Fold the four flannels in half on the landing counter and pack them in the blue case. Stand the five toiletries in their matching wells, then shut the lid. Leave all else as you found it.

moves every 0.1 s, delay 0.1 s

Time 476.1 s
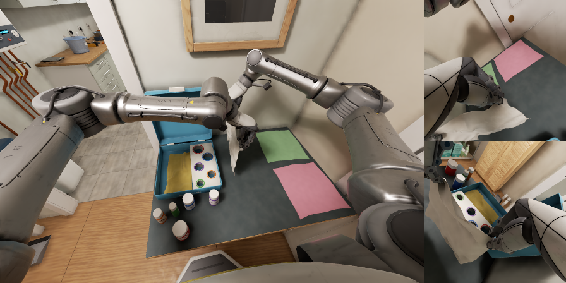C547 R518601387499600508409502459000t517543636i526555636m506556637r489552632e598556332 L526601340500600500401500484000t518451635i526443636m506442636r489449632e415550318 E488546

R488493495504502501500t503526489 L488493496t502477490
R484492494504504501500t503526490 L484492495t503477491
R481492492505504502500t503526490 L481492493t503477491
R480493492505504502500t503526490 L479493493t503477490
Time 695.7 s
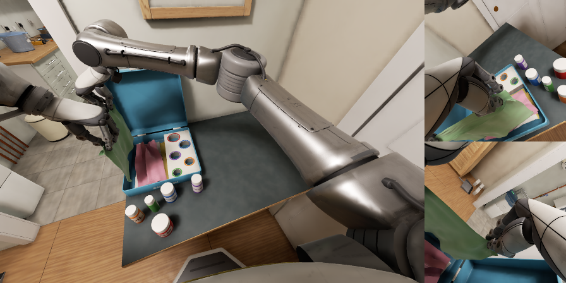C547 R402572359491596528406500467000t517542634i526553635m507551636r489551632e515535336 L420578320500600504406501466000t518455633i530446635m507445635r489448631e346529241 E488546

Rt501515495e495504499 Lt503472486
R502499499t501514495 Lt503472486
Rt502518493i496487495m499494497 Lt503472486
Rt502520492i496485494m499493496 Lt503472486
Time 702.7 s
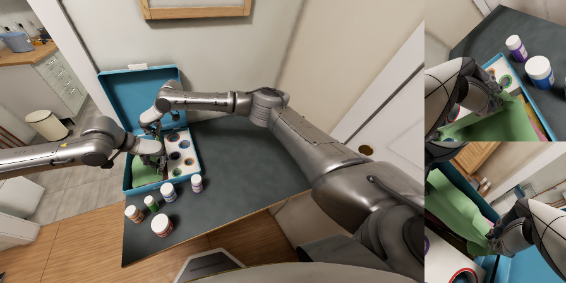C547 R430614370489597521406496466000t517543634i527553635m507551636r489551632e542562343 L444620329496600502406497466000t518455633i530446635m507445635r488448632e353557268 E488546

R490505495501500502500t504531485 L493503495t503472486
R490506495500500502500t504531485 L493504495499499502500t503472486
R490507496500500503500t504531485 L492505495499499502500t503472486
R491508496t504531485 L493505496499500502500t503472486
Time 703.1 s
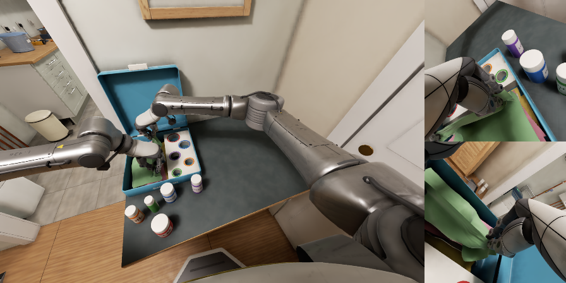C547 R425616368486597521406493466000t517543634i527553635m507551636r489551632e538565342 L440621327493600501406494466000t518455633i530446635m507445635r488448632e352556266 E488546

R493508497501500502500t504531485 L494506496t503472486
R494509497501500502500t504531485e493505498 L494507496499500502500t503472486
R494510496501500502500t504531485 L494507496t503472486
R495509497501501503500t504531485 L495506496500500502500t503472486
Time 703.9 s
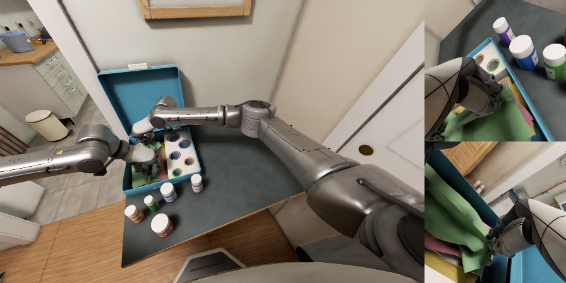C547 R418625366481596522406489467000t517543634i527552635m507551636r489551632e535571340 L435627325489599500406489466000t518455633i530446635m507445635r488448632e350558264 E488546

R500501499501500501500t504531485 L500501498t503472486
Rt504531485 Lt503472486
Rt504531485 Lt503472486
Rt504531485 Lt503472486
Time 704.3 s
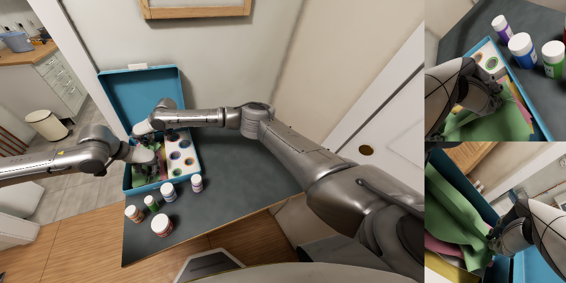C547 R418626366480595522406488467000t517543634i527552635m507551636r489551632e535572340 L434628325488599499406489467000t518455633i530446635m507445635r488448632e351558264 E488546

Rt503526488i494484492m498491495 Lt503472486
Rt502519492i495487494m499493496 Lt503472486
Rt501513495i496490496m500495497 Lt503472486
Rt501510497i496491497m500496498 Lt503472486
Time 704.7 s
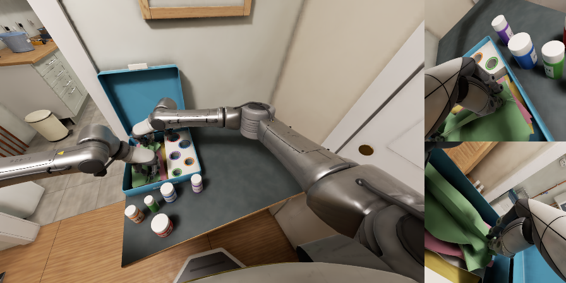C547 R418626366480595522406488467000t517543634i527553635m507551636r489551632e535572340 L434628325488599499406489467000t518455633i530446635m507445635r488448632e351558264 E488546

Rt500508497i496492497 Lt503472486
Rt500506498i498493497m500497498 Lt503472486
Rt500505499i498494498 Lt503472486
Rt500505499m500498499 Lt503472486
Rt500504499i498495498 Lt503472486
Rt500503499 Lt503472486
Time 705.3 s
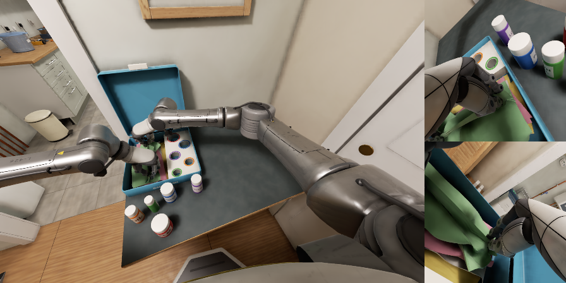C547 R418626366480595522406488467000t517543634i526554636m507551636r489551632e535572340 L434628325488599499406489467000t518455633i530446635m507445635r488448632e351558264 E488546

Rt500503499m500498499 Lt503472486
Lt503472486
Rm500499499 Lt503472486
Rt500503499 Lt503472486
R501499500i499495499 Lt503472486
R501499501 Lt503472486
R501499501t500503499 Lt503472486
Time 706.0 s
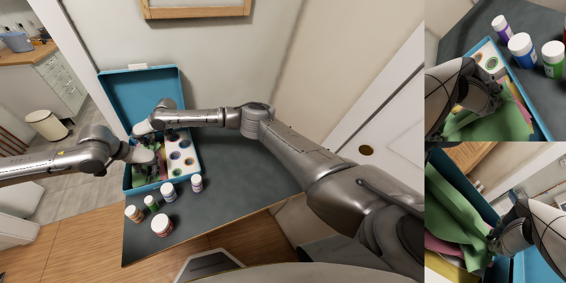C547 R418626366480595522406488467000t517542634i526554636m506551636r489551632e535572340 L434628325488599499406489467000t518455633i530446635m507445635r488448632e351558264 E488546

R501498501501500501500 Lt503472486
R501498502502500501500 Lt503472486
R501498503 Lt503472486
R501498503502500500500 Lt503472486
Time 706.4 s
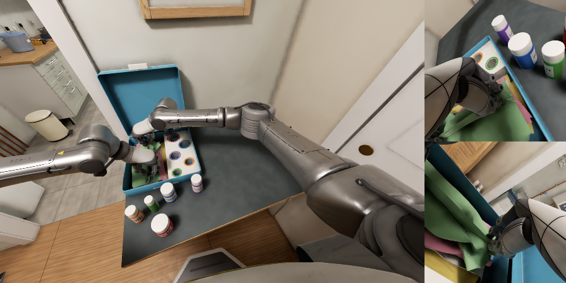C547 R418626367479595523406487467000t517542634i527554636m506551636r489551632e535572340 L434628325488599499406489467000t518455633i530446635m507445635r488448632e351558264 E488546

R500498503502500501500 Lt503472486
R500498503 Lt503472486
R501498503501500501500 Lt503472486
R501498503502500501500 Lt503472486
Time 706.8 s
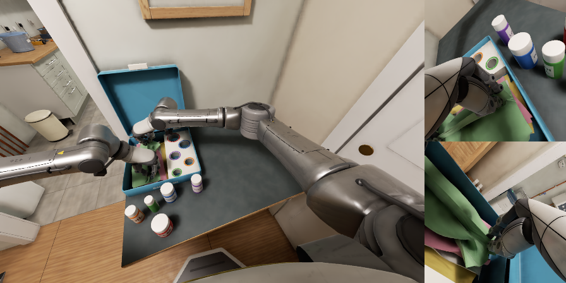C547 R417625368478594525407487467000t517541634i527555636m507553637r489551632e535572340 L434628325488599499406489467000t518455633i530446635m507445635r488448632e351558264 E488546

R501498503 Lt503472486
R501498503 Lt503472486
R501498502501500500500 Lt503472486
Lt503472486
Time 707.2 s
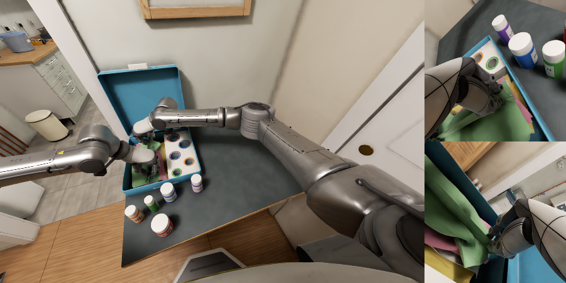C547 R417625369478594526407487466000t517540634i527555636m507554637r489551632e535572340 L434628325488599499406489467000t518455633i530446635m507445635r488447632e351558264 E488546

R501499501 Lt503472486
Lt503472486
Lt503472486
Lt503472486
Rt500504499i498495498 Lt503472486
Lt503472486
Lt503472486
Lt503472486
Lt503472486
Lt503472486
Rt500504499 Lt503472486
Lt503472486
Lt503472486
Rm500497498 Lt503472486
Lt503472486
R501499500 Lt503472486
R501499499501500499500 Lt503472486
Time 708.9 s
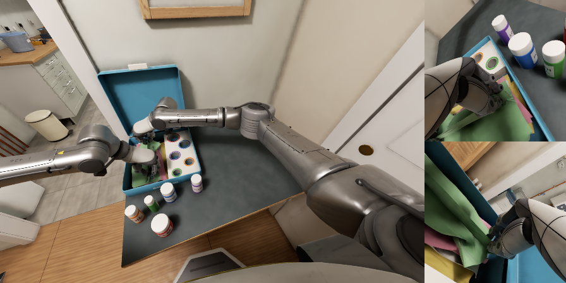C547 R417625369478594526407488466000t517539635i526554636m507554636r489551632e535572340 L434628325488599499406489467000t518455633i530446635m507445635r488447632e351558264 E488546

R502500498501500498500 Lt503472486
R502500497501500498500 Lt503472486
R501500496502500498500 Lt503472486
R501500495502500498500 Lt503472486
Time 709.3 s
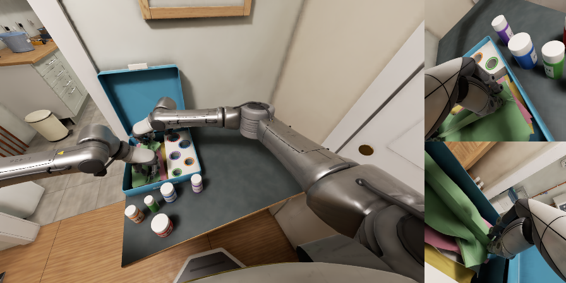C547 R418626369481594528406490466000t517539635i526554636m507554636r489551632e534572340 L434628325488599499406489467000t518455633i530446635m507445635r488448632e351558264 E488546

R501501495501500498500 Lt503472486
R502501495501500498500i498496499 Lt503472486
R502500496501500498500 Lt503472486
Lt503472486
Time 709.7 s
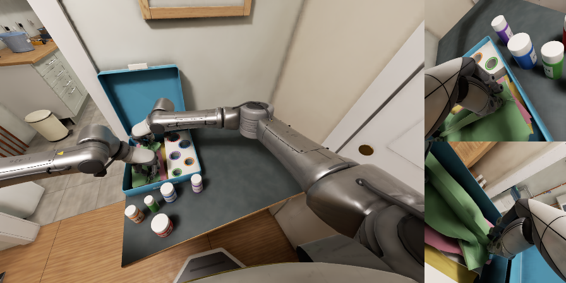C547 R418626367484594529406494466000t516538635i526554636m507553636r489551632e534571340 L434628325488599499406488467000t518455633i530446635m507445635r489448631e351558264 E488546

Lt503472486
Lt503472486
Lt503472486
Lt503472486
Lt503472486
Lt503472486
R502499498 Lt503472486
R503499499 Lt503472486
Lt503472486
Lt503472486
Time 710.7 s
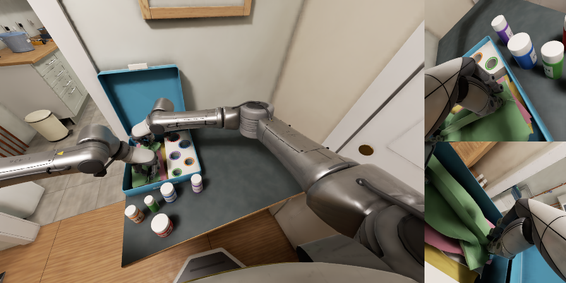C547 R418626367484594530406495466000t516538635i525554636m507553636r489551632e534571340 L434628325488599499406488467000t518455633i530446635m507445635r489449631e351558264 E488546

Lt503472486
R501499498 Lt503472486
Rt500503499i500499499m500500499r500503500 Lt503472486
Rt500500499i500506501m500507500r500509500 Lt503472486
Rt499497500i500512501m500513500r500511500 Lt503472486
Rt499496500i500510500m499513500r500513500 Lt503472486
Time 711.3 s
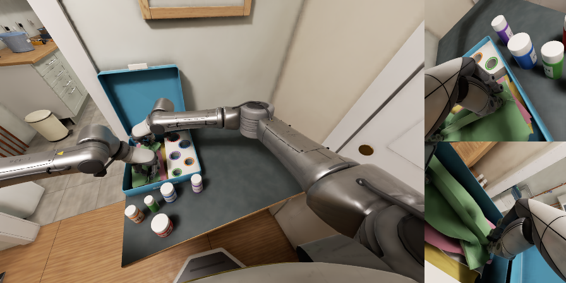C547 R418627367484594530406495466002t516538634i525554636m507557636r489557631e534571340 L434628325488599499406488467000t518455633i530446635m507445635r489449631e350558264 E488546

Ri500512499r500510500 Lt503472486
Ri500507500 Lt503472486
Ri500504500r500502500 Lt503472486
Lt503472486
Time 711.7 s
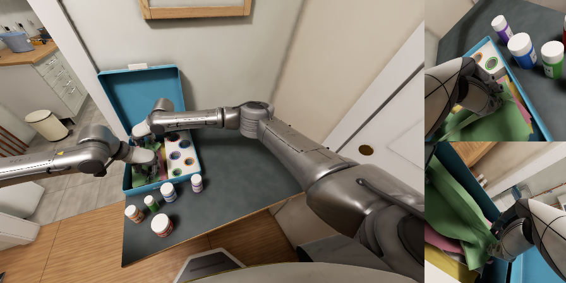C547 R418627367484594530406495466018t516534635i525568635m506568636r489568631e534571340 L434628325488599499406488467000t518455633i530446635m507445635r489449631e351558264 E488546

Lt503472486
Lt503472486
Lt503472486
Lt503472486
Lt503472486
Lt503472486
Lt503472486
Lt503472486
Lt503472486
Lt503472486
Lt503472486
Lt503472486
R501499500 Lt503472486
R500499501 Lt503472486
R499499502 Lt503472486
R499499502 Lt503472486
R499499503 Lt503472486
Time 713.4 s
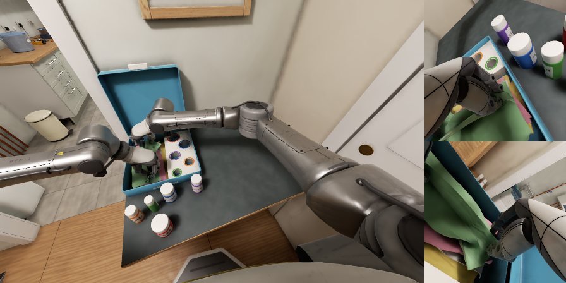C547 R418627367484594529406495466018t516533635i525568635m506568636r489568631e533571340 L434628325488599499406488467000t518455633i530446635m507445635r489449631e350558264 E488546

R499499503 Lt503472486
R500500502 Lt503472486
R500500501 Lt503472486
R500499500 Lt503472486
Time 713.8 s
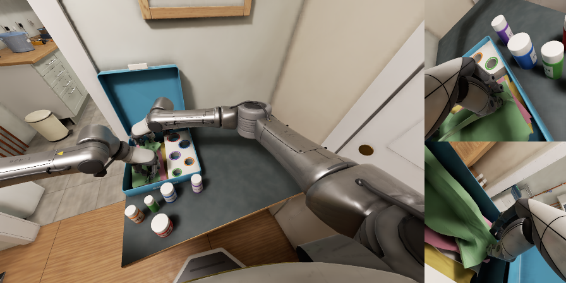C547 R417627369484594529406495466018t516533635i525568635m506568636r489568631e532571340 L434628325488599499406488467000t518455633i530446635m507445635r489449631e351558264 E488546

R500499499500500500500 Lt503472486
R501499499 Lt503472486
Lt503472486
Lt503472486
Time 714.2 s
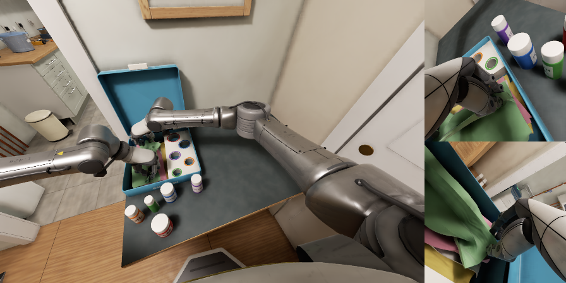C547 R417627369484594529406495466018t516533635i525568635m506568636r489568631e531571340 L434628325488599499406488467000t518455633i530446635m507445635r489449631e351558264 E488546

Rt500502500i500499500m500498500r500499500 Lt503472486
Rt501506500i500496500m500495500r500496500 Lt503472486
Rt501507500i500495500m500494500r500495500 Lt503472486
Rt501506500i500495500m500494500r500495500 Lt503472486
Rt501506500i500495500m500494500r500495500 Lt503472486
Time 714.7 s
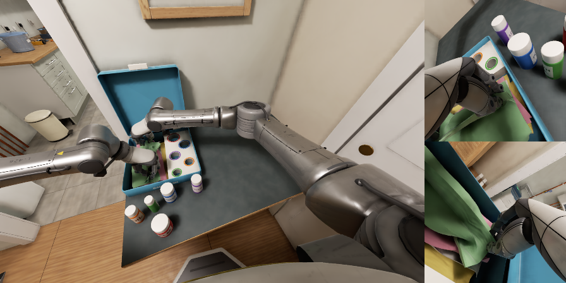C547 R417627369484594529406495466008t517539635i525563636m506563636r489564631e531571340 L434628325488599499406488467000t518455633i530446635m507445635r489449631e351558264 E488546

Rt501505500i500495500m500494500r500495500 Lt503472486
Rt501505500i500494500m500494500r500495500 Lt503472486
Rt501506500i500494500m500494499r500495500 Lt503472486
Rt501507499i500493499m500494499r500495500 Lt503472486
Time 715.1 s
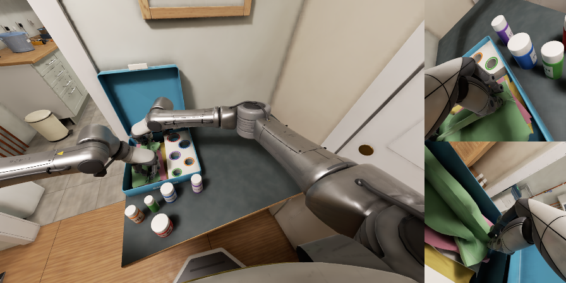C547 R417627369484594529406495466000t517543636i525558636m506557637r489558632e531571340 L434628325488599499406488467000t518455633i530446635m507445635r489449631e351558264 E488546

Rt501507498i499495498m500496498r500494500 Lt503472486
Rt502519493i497489496m500492496 Lt503472486
Rt504530488i496485494m500490495 Lt503472486
Rt505536484i496482492m499489494 Lt503472486
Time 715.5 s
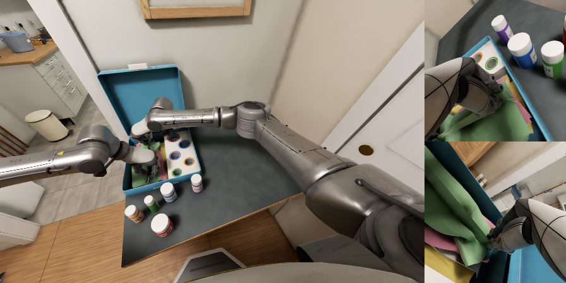C547 R417627369484594529406495466000t517542636i525555636m507555637r489552632e531571340 L434628325488599499406488467000t518455633i530446635m507445635r489449631e351558264 E488546

Rt505536484 Lt503472486
Rt505536485 Lt503472486
Rt505536485i499482492 Lt503472486
Rt505536484m500491495 Lt503472486
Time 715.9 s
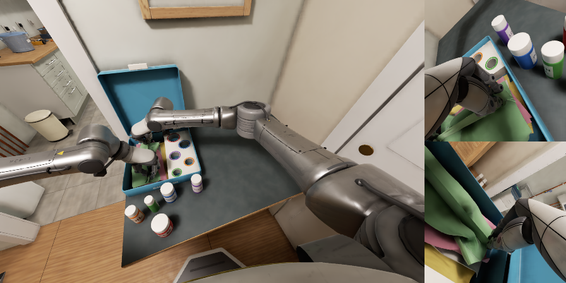C547 R417627369484594529406495466000t517542636i521555636m506553636r489551632e531571340 L434628325488599499406488467000t518455633i530446635m507445635r489448631e351558264 E488546

Rt505536484 Lt503472486
Rt505536484 Lt503472486
Rt505536485 Lt503472486
Rt505536485 Lt503472486
Rt505536485 Lt503472486
Rt505536484m499491495 Lt503472486
Rt505536484 Lt503472486
R502496499t505536484 L502497499t503472486
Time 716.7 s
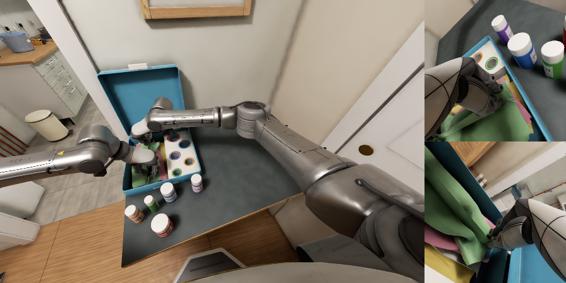C547 R417627369484594529406495466000t517543636i526554635m506552635r489551632e531571340 L434628325488599499406488467000t518455633i530446635m507445635r489448631e351558264 E488546

R504493500t505536484 L503494499501500500500t503472486
R506488500500501499500t505536484 L504490500501500499500t503472486e500494501
R508484499t505536484 L505486500501500498500t503472486e500492501
R508480499t505536484 L504482500501500498500t503472486e499491499
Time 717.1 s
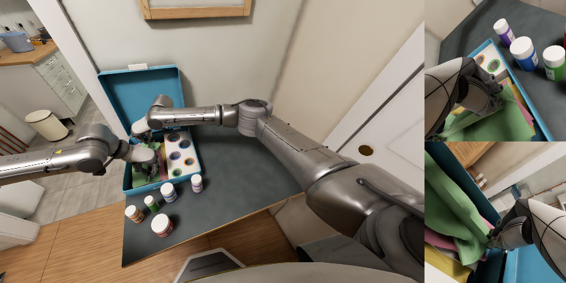C547 R418624369485594529406496467000t517543636i526554635m505552635r489551632e532570340 L435626325489599500406490467000t518455633i530446635m507445635r489448631e351557264 E488546

R507478499t505536484 L504480499501500498500t503472486e499489499
R505476499500500499500t505536484 L503479499502500498500t503472486
R503476498t505536484 L502480498501500497500t503472486
R500474497500500499500t505536484 L499478498501500497500t503472486
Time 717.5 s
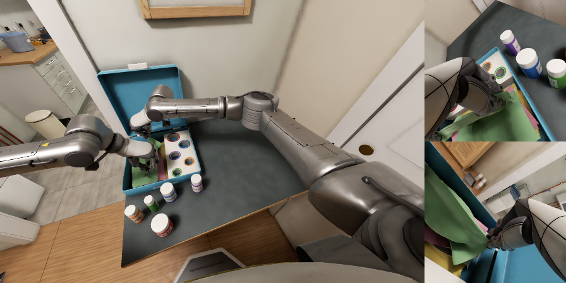C547 R420614369486595529406496467000t517543636i526554635m505552635r489551632e535564342 L436617325493600502406494466000t518455633i530446635m507445635r489449631e350551262 E488546

R498476496t505536484e493482501 L498478497t503472486
R496475496501500499500t505536484 L496478496500500499500t503472486
R495475496501500498500t505536484 L494478496500500498500t503472486
R494476495t505536484 L493478496501500498500t503472486
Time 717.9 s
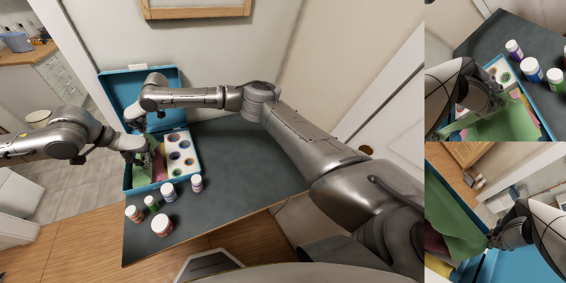C547 R419604368488595530406498467000t517543636i526554635m505552635r489551632e534556342 L434608324496600503406497466000t518455633i530446635m507445635r489449631e348546259 E488546

R493476495500500499500t505536484 L493479496501500498500t503472486
R492477495t505536484 L493479496t503472486
R492478495t505536484 L492479496t503472486
R491479495t505536484 L491480496t503472486
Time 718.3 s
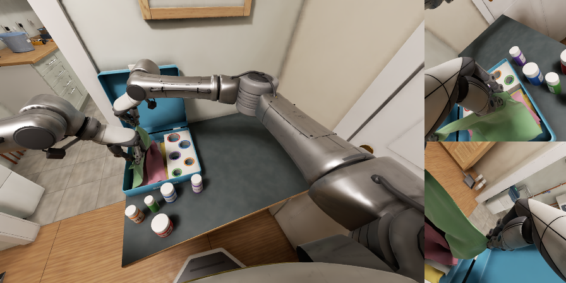C547 R415594367489595530406500467000t517543636i526554635m505552635r489551632e529550342 L431599323498600504406500466000t518455633i530446635m507445635r489449631e347540253 E488546

R489479495t505536484 L491480496t503472486
R488479494t505536484 L490480495t503472486
R488478494t505536484 L490480495t503472486
R489478494t505536484 L490480495t503472486
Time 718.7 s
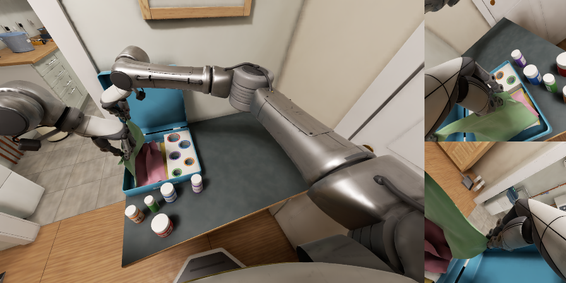C547 R410585365489595530406500467000t517543636i526554635m505552635r489551632e524545340 L426590321498600504406500466000t518455633i530446635m507445635r489449631e346535247 E488546

R490479495t505536484 L492479496t503472486
R492480496t505536484 L494480497t503472486
R494481496t505536484 L496482497t503472486
R496485497t505536484e491489495 L497486497t503472486
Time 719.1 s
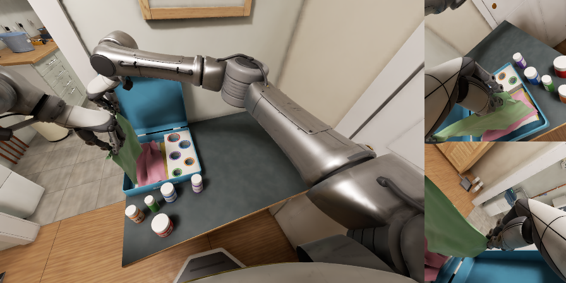C547 R405576363489595530406500467000t517543636i526554635m505552635r489551632e518540338 L422582320498600504406500466000t518455633i530446635m507445635r489449631e346531243 E488546

R498489498501500500500t505536484 L498489498t503472486
R500493498t505536484 L500493499t503472486
Rt505536484 Lt503472486
Rt505536484 Lt503472486
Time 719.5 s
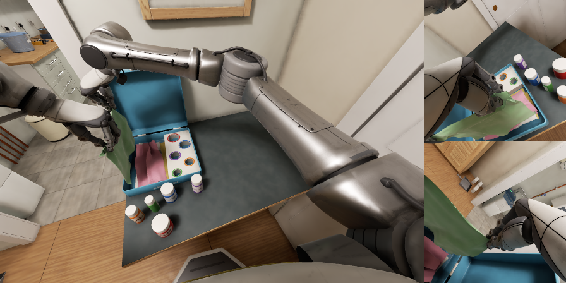C547 R404573363490595531406500467000t517543636i526554635m505552635r489551632e516536337 L421578319498600504406500466000t518455633i530446635m507445635r489449631e346529241 E488546

Rt505536484 Lt503472486
R501499499t505536484 Lt503472486
Rt505536484 Lt503472486
Rt505536484 Lt503472486
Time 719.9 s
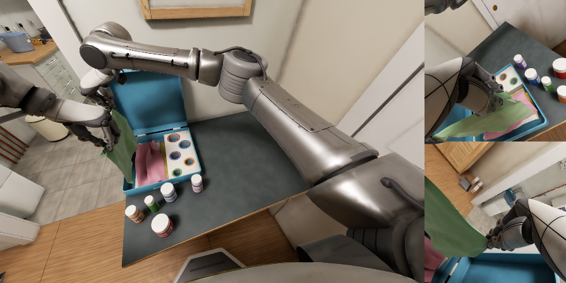C547 R403573363490595531406500467000t517543636i526554635m505552635r489551632e516536337 L421578319498600504406500466000t518455633i530446635m507445635r489449631e346529241 E488546

Rt505536484 L503500499t503472486
Rt505536484 Lt503472486
Rt505536484 Lt503472486
Rt505536484 Lt503472486
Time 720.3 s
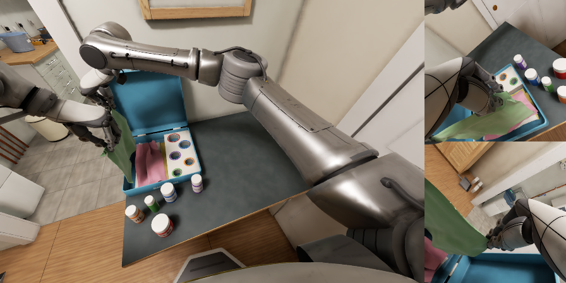C547 R403573363490595531406500467000t517543636i526554635m505552635r489551632e516536337 L421578319498600504406500466000t518455633i530446635m507445635r489449631e346529242 E488546

Rt505536484 Lt503472486
Rt505536484 Lt503472486
Rt505536484 Lt503472486
Rt505536484 Lt503472486
